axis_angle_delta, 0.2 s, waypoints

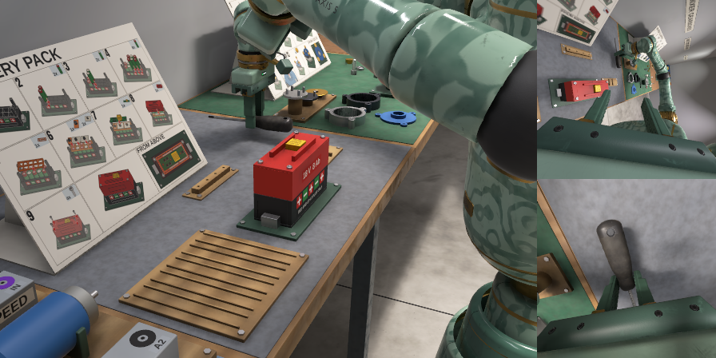R 550 -312 31, 0 -1 -100, 38 92 -1, 27. L 469 127 312, 3 -88 -47, -50 -42 76, 54. Base. Camera 426 915 467, 7 -90 -42, -100 -7 0

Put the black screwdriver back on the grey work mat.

right position: 0.0 0.0 -1.2; rotation: 0.06 -0.88 -0.46 0.2; gripper: 1.8
left position: 0.0 0.0 0.0
base: 0.0 0.0 0.0
